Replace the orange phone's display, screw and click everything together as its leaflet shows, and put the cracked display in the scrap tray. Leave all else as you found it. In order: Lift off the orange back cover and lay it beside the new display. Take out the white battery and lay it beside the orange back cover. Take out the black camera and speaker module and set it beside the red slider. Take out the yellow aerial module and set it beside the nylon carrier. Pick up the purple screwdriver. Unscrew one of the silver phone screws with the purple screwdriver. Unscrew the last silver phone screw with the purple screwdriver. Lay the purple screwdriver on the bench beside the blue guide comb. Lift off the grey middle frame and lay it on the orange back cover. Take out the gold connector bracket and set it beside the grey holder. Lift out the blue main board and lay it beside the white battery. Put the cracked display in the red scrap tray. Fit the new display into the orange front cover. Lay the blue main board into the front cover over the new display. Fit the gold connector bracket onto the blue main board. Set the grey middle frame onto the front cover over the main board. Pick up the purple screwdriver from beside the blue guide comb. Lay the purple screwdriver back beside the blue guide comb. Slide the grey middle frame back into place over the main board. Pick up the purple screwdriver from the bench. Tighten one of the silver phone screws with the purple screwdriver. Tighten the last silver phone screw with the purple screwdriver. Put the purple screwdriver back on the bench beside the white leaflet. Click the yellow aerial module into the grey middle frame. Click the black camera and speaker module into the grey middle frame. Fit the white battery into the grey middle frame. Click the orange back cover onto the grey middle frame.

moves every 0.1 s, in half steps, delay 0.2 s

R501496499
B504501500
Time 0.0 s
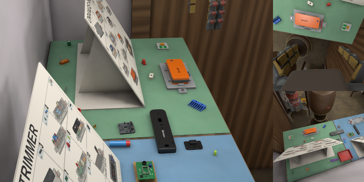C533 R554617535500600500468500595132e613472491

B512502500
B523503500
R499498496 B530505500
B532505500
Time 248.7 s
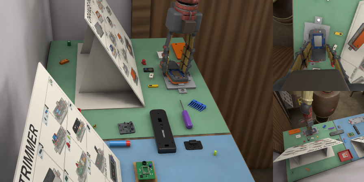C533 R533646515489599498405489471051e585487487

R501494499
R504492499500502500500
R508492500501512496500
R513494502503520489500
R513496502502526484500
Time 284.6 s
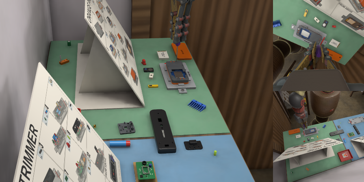C533 R535626528500600500442500582014e593479486

hold
hold
R506500500
hold
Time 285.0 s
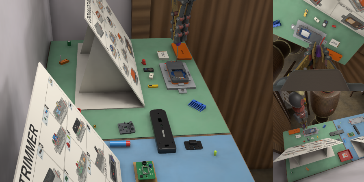C533 R535626528499600500443499582014e593479486

hold
hold
R501500499500544497500
R499500501500590497500
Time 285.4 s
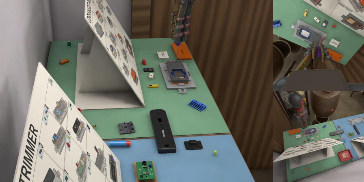C533 R535626528499600500443500582014e593479486

R500500503500616497500
R501500504500618500500
R503500503500620500500
R506500503500620500500
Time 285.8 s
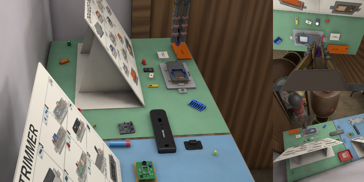C533 R535626529500600500499500600014e592480487

R506500503500620500500
R507500502501618501500
R507500499501618501500
R507498499500618500500
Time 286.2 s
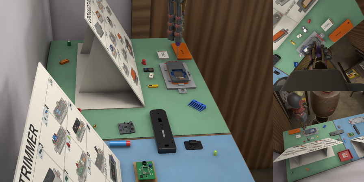C533 R535626530500600500566500576014e592480487

R507500499500620500500
R507500499500620500500
R507500496500618500500
R506500494500618500500
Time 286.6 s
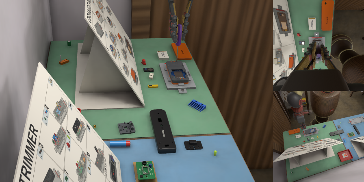C533 R536626530500600500600500492014e593480487

R506500494500618500500
R504498493501608501500
R504490496501554501500
R501484499500490500500
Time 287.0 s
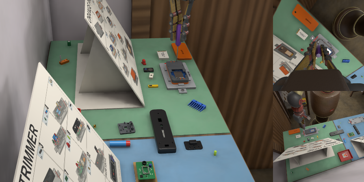C533 R537626530500600500570499428014e593480487

R499484501500428500500
R497492503500392500500
R499498501499376501500
R497498500499374501500
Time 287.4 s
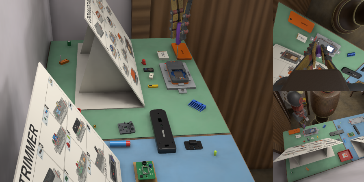C533 R537624530500600500574500433014e594479486

R497498500499374501500
R497498497500372500500
R499498496500372500500
R499498496500372500500
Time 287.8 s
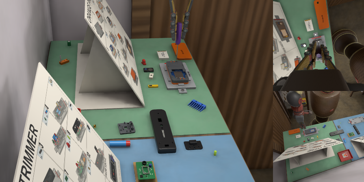C533 R536624530500600500600500504014e594479487

R499498496500372500500
R500498494500372500500
R500498494499374501500
R503498494499374501500
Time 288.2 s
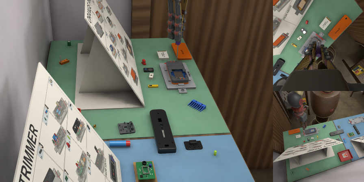C533 R535625529500600500549500587014e593479486

R504498496499372501500
R504498496500380500500
R504500496500422500500
R501502496501468501500
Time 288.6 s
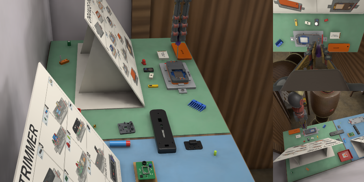C533 R535625529500600500463500593014e593479486

Re486498508
R499500499
hold
R497500500
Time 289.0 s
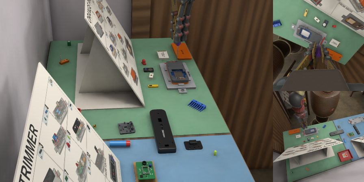C533 R535625528500600501442500582014e592479486

R499500499
R499500499
R499498499
R499500499
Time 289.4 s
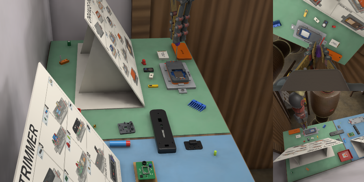C533 R534626528500600500442500582014e592479486

hold
hold
R503500500500546503500
R506500503500590503500
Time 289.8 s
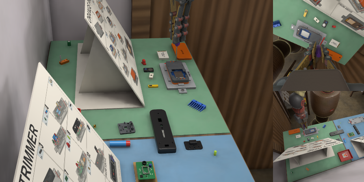C533 R534626528501600500442500582014e591480486

R507500504500614503500
R506500503500618500500
R506500503500620500500
R506500503500618500500
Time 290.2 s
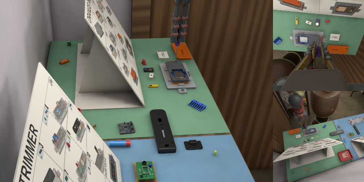C533 R534626529500600500488500599014e592479487

R507500502500618500500
R507500502500618500500
R508500500500618500500
R508500500500618500500
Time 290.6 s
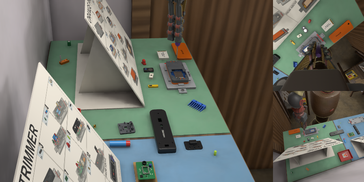C533 R535626530500600501572500570014e592480487

R510500499500618500500
R509500497500618500500
R507500496500618500500
R507500496500616500500
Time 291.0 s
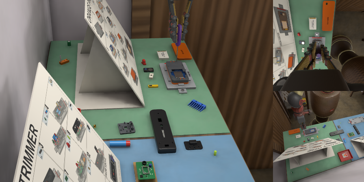C533 R536626530500600501600500496014e593479487

R506500494500594500500
R506500494499570501500
R504500496499552501500
R504500496499540501500
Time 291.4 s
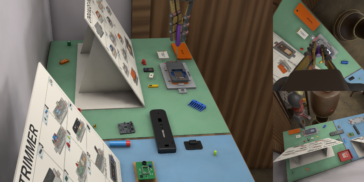C533 R537626530500600501573500431014e593479487

R504500496500524500500
hold
hold
R503500497
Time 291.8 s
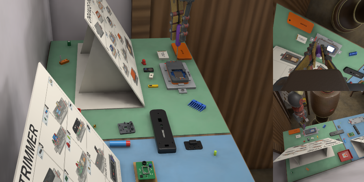C533 R537626529500600501555500416014e593479487

hold
R503500497499506501500
R504500496499516501500
R504500496499518501500
hold
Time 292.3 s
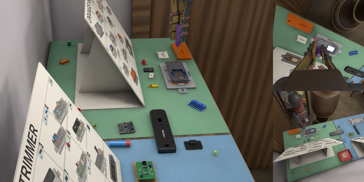C533 R537626529500600500551500414014e593479487

hold
R501496499500500500500
hold
R501496499500502500500
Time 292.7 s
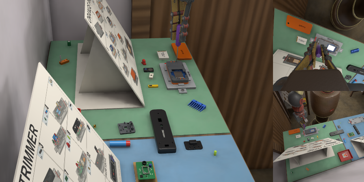C533 R537626529500600500549500413014e593479487

hold
R504498499
hold
R504498499500500500500
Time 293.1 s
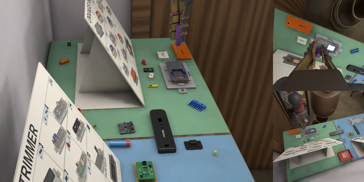C533 R537626529500600500549500413014e593479487

R503498497500494500500
R503498497500486500500
R503498497500484500500
R504498499499486501500
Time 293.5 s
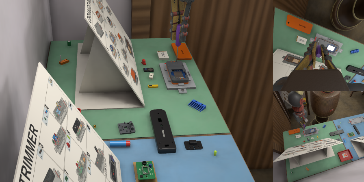C533 R537626529500600501552501415014e594479487

hold
hold
R501498499
hold
